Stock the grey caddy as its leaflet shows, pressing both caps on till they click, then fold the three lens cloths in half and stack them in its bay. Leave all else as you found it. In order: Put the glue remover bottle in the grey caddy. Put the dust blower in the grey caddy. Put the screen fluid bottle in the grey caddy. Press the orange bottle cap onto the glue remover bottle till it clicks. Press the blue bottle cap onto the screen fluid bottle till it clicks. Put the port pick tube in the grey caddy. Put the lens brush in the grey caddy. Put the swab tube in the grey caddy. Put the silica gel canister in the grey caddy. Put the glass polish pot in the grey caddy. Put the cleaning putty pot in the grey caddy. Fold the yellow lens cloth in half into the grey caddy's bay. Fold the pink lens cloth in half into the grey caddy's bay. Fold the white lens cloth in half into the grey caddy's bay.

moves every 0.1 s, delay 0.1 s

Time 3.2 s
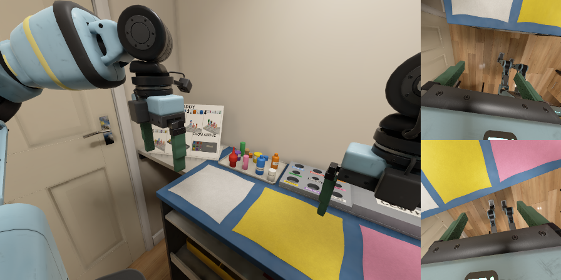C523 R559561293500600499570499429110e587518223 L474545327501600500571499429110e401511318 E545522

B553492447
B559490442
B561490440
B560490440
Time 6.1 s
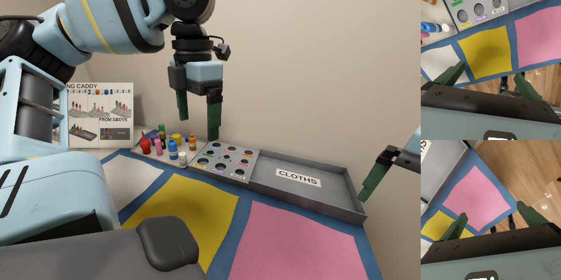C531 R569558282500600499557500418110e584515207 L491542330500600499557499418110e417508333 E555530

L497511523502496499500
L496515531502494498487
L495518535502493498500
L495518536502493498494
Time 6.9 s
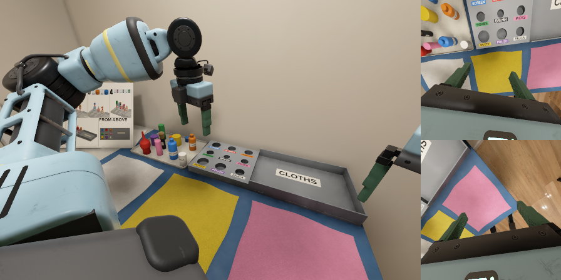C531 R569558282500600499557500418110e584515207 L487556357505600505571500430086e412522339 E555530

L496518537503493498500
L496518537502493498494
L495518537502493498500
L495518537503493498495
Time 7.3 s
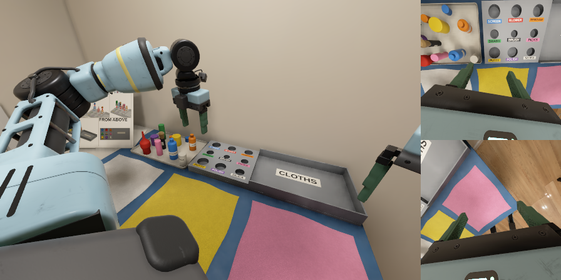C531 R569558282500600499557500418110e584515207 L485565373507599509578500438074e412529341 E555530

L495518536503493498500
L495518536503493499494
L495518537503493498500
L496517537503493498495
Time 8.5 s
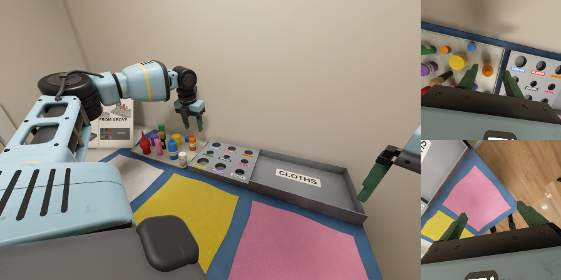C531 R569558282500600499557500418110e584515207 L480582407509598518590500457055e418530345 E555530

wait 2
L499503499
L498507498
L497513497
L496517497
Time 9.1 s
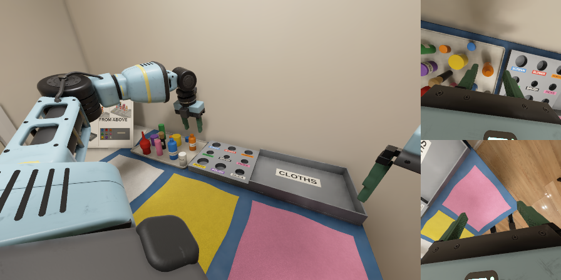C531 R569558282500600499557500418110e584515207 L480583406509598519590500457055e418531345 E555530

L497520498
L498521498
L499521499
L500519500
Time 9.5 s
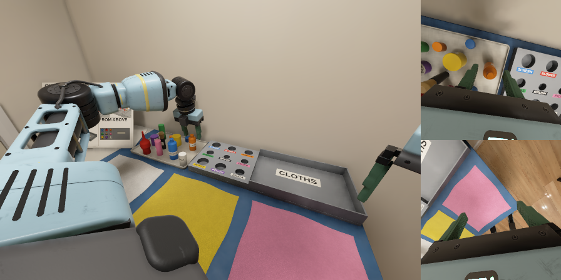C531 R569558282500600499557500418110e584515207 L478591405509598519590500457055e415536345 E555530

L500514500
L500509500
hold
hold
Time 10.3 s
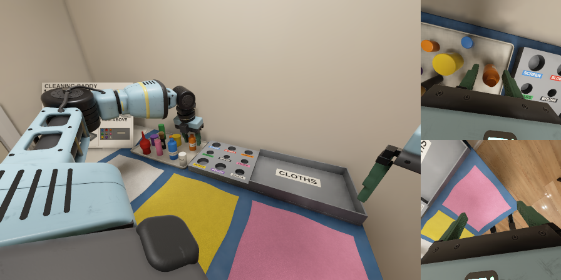C531 R569558282500600499557500418110e584515207 L478598405509598519590500457052e415538345 E555530

L500500500499500500496
L500500500500500500496
L500500500500500500496
L500500500500500500496
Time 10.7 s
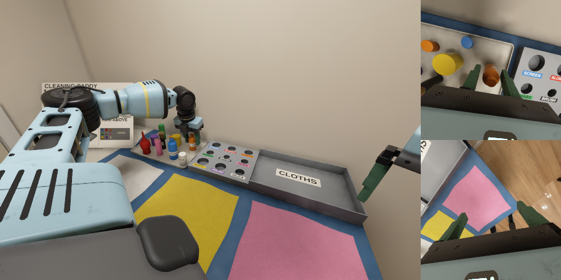C531 R569558282500600499557500418110e584515207 L478598405509598519590500457043e415538345 E555530

L500500500500500500496
L500500500500500500496
L500500500500500500496
L500500500500500500496
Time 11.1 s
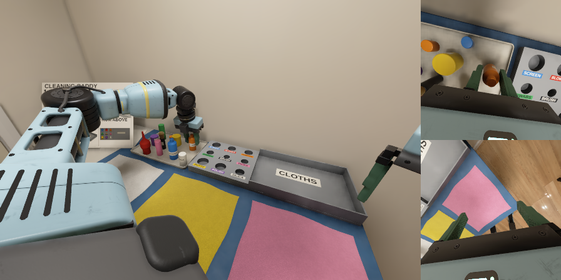C531 R569558282500600499557500418110e584515207 L478598405509598519590500457035e415538345 E555530

L500500500500500500496
L500500500500500500496
hold
L500500500500500500496
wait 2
L500494500
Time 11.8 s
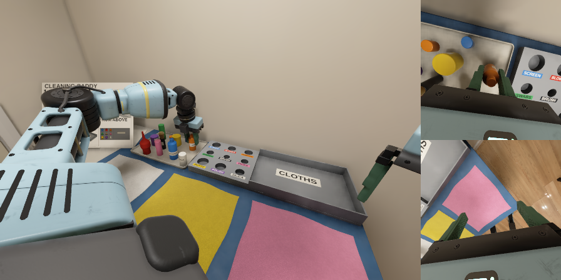C531 R569558282500600499557500418110e584515207 L478598405509598519590500457030e415538345 E555530

L500487500
L501477499
L503470498
L514473496
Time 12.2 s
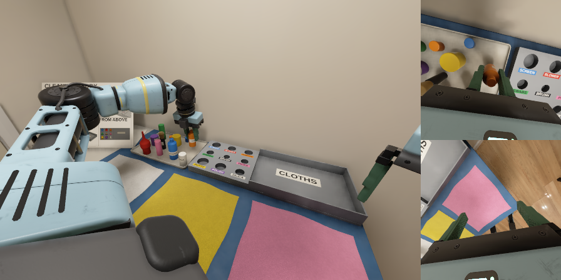C531 R569558282500600499557500418110e584515207 L478591405509598519590500457030e415536345 E555530

L526483493
L533492491
L536498490
L537501489
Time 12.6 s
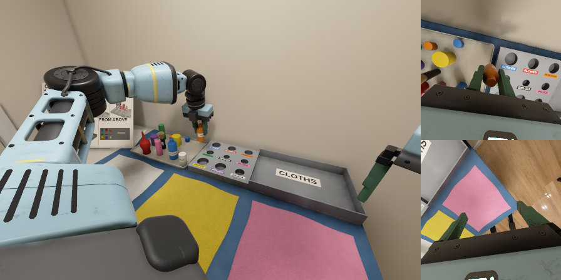C531 R569558282500600499557500418110e584515207 L490584402508598519590501457030e422527345 E555530

L536501489
L536500490
L536500490
L536500490
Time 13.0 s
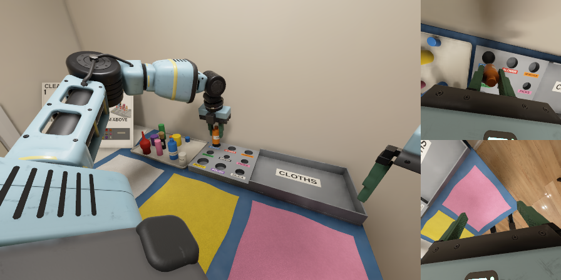C531 R569558282500600499557499418110e584515207 L506584397509598519590500457030e435520346 E555530

L537500490
L536500490499500500500
L536500490
L536500490
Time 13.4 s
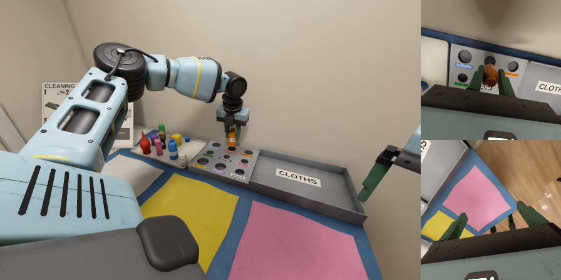C531 R569558282500600499557499418110e584515207 L522584393508598518590500457030e449517346 E555530

L535501490
L530507492
L523513494e519510501
L512514497e509512504
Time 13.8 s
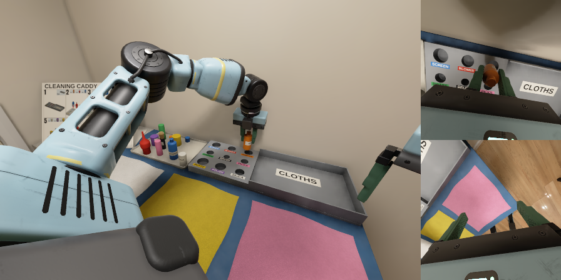C531 R569558282500600499557500418110e584515208 L536586389509598519590500457030e463517345 E555530

L503512499e501509504
L500506500
hold
hold
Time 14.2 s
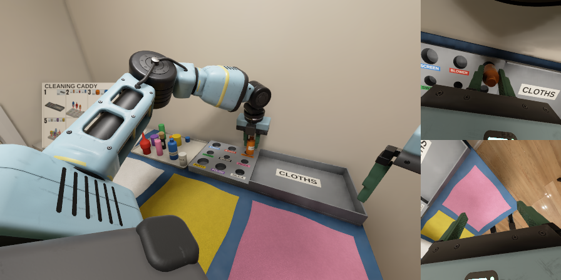C531 R569558282500600499557500418110e584515207 L538591389509598519590500457030e466521346 E555530

hold
L499501501
L498501502500501500500
L498502503
L499502503
hold
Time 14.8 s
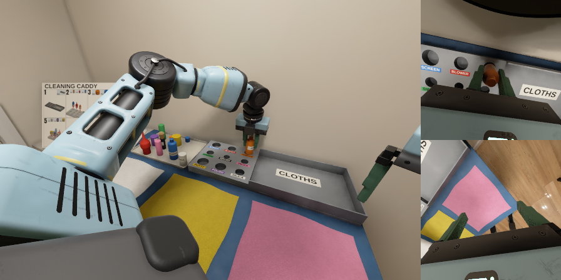C531 R569558282500600499557500418110e584515207 L538591389509598519590500456030e465521346 E555530

L500501500
L500502500
L500503500
L500503500
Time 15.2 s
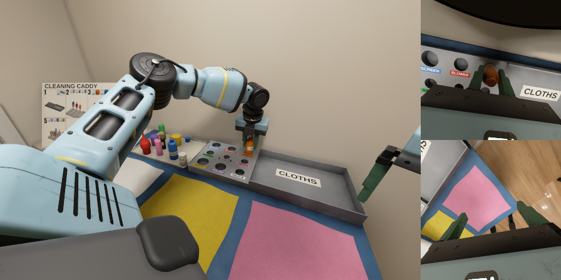C531 R569558282500600499557500418110e584515207 L538592390509598519590500456030e465521346 E555530

L500503500
L500504500
L500504500
L499504500
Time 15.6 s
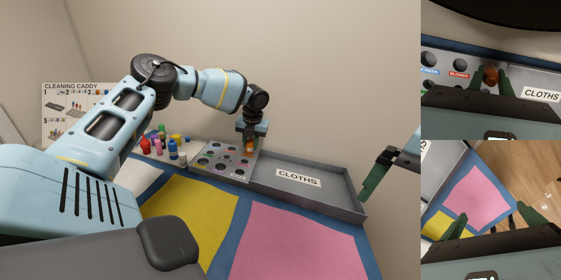C531 R569558282500600499557500418110e584515207 L538593390509598519590500457030e466522346 E555530

L499505500
L500505500
L501504500
L501503500
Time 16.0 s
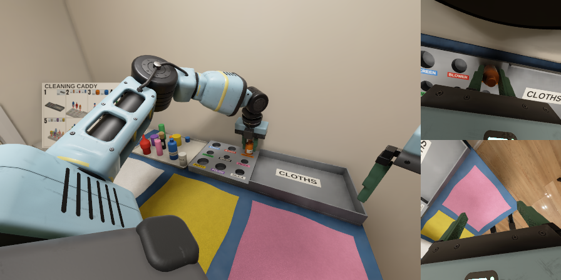C531 R569558282500600499557500418110e584515207 L538596390509598519590500457030e466523347 E555530

L500500500
hold
hold
hold
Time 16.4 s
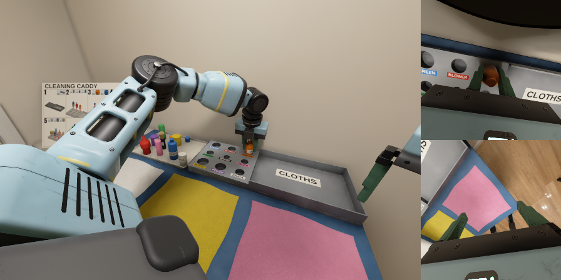C531 R569558282500600499557500418110e584515207 L538596390509598519590500457030e466523347 E555530

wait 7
L500500500500500500520
hold
hold
hold
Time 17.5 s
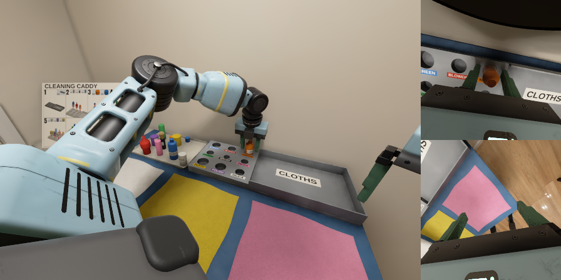C531 R569558282500600499557500418110e584515207 L538596390509598519590500457050e466523347 E555530

hold
hold
L500494500
L499485499
L499473499
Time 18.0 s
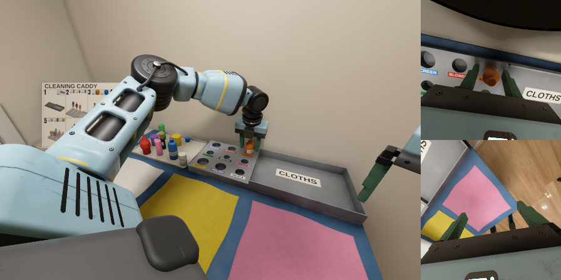C531 R569558282500600499557500418110e584515207 L538594390509598519590500457050e466522347 E555530

L496465500
L484467501501502500500
L470475502500504500503
L461485504500505500500
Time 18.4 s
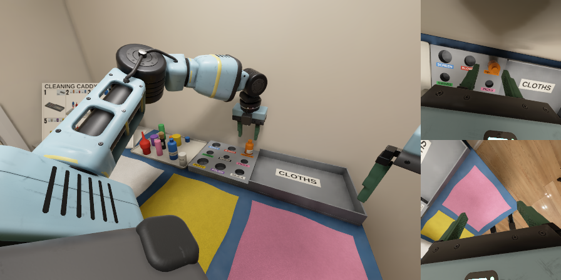C531 R569558282500600499557500418110e584515208 L533580390510598519589500455050e461517345 E555530

L458492504500505500500
L457495503500506500500
L456495503500506500500
L456495504500506500500
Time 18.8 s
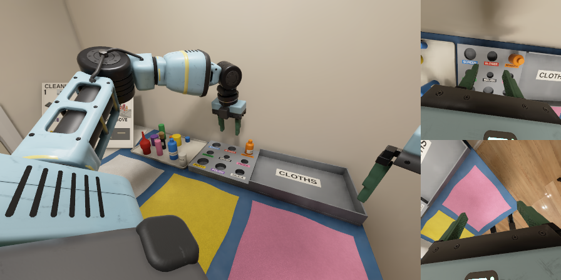C531 R569558282500600499557500418110e584515207 L514576392512598518585500447053e442518346 E555530

L456495504500506501503
L456495504500506501500
L456495503500506501500
L456495503500506500500
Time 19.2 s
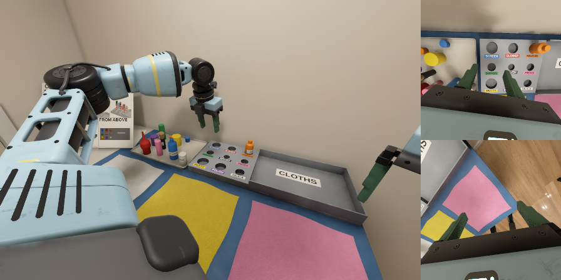C531 R569558282500600499557500418110e584515207 L497575393513598517580500440056e424526345 E555530

L456496504500506500500
L456498505500505501500
L456500504500505501500
L455500504501506501500
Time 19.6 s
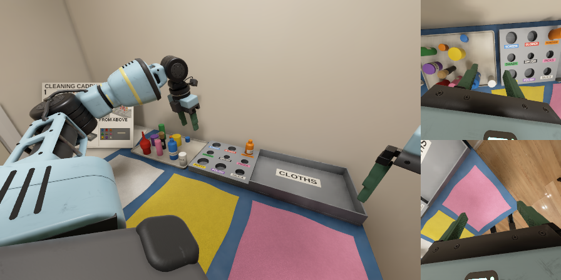C531 R569558282500600499557500418110e584515207 L476573394515598515574499432056e410542343 E555530

L455500504501506501500
L455501504500505501500e494534494
L456501504500505501500e491520492
L457501504500506501500e487510490
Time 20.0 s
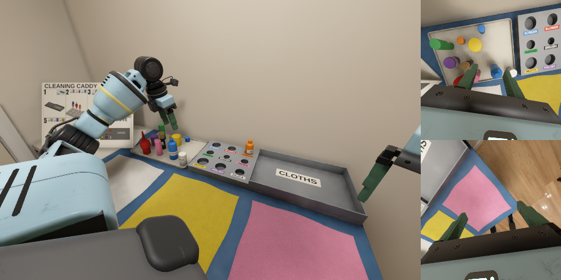C531 R569558282500600499557500418110e584515207 L457574396517598514567499426056e406562341 E555530

L458500503500506501500e483501488
L459501503500506501500e482498487
L459502504500506501500e483497487
L466510504500504501500e485501487
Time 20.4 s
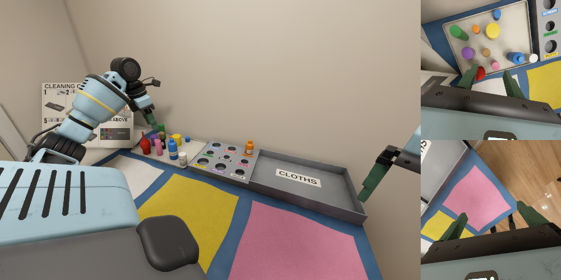C531 R569558282500600499557500418110e584515207 L438574397517598513560500420056e399565336 E555530

L476520502500503500500e485504486
L486522501500502500500e488503489
L495518501e492502492
L500509500
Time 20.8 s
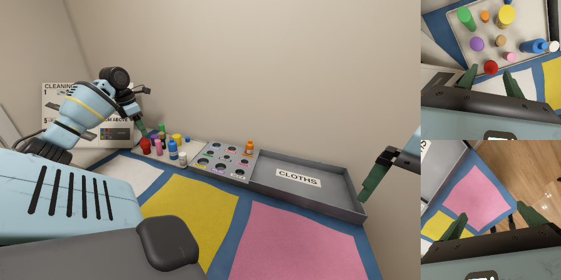C531 R569558282500600499557500418110e584515207 L428582398518598512557500418056e393565330 E555530

L501503500
hold
hold
L500500500
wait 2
L501504499
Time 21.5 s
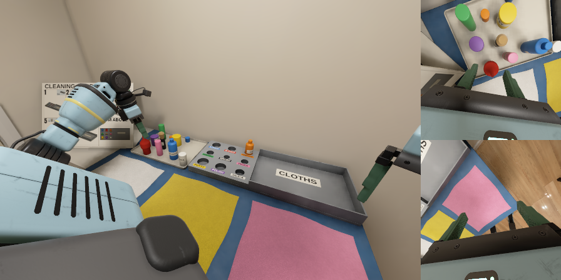C531 R569558282500600499557500418110e584515207 L428583398518598512557500418056e392566329 E555530

L501510499
L501517499
L502523499
L501525500
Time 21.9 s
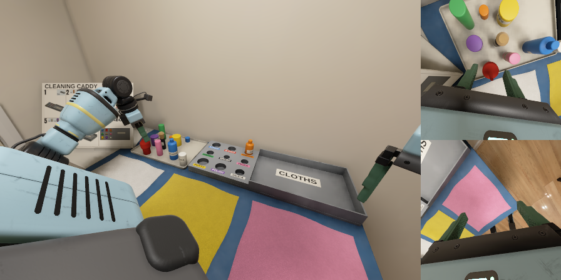C531 R569558282500600499557500418110e584515207 L429589397517598512557500418056e391567328 E555530

L501524500
L500519500
L500511500
L500505500
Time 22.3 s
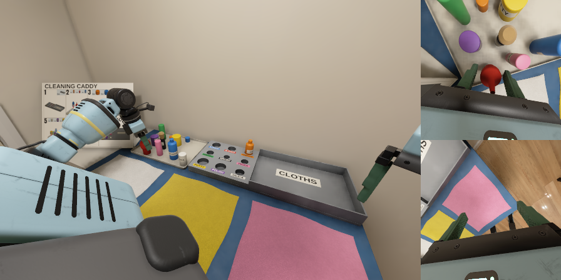C531 R569558282500600499557500418110e584515207 L429598397517598512557500418056e390570326 E555530

hold
hold
hold
L500500500500500501497
hold
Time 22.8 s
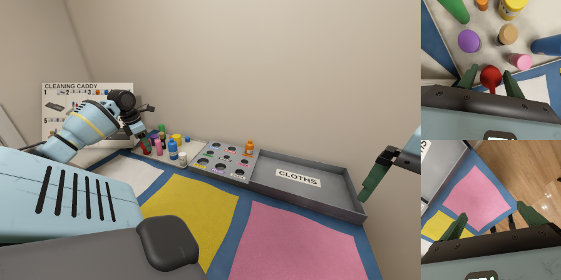C531 R569558282500600499557500418110e584515207 L429599397517598512557500418056e389571325 E555530

L500500500500500500497
hold
L500500500500500500497
hold
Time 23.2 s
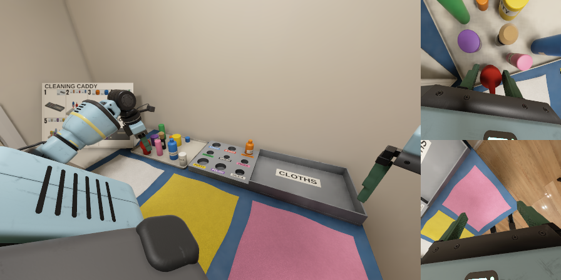C531 R569558282500600499557500418110e584515207 L429599397517598512557500418048e389571325 E555530

L500500500500500500497
hold
L500500500500500500497
hold
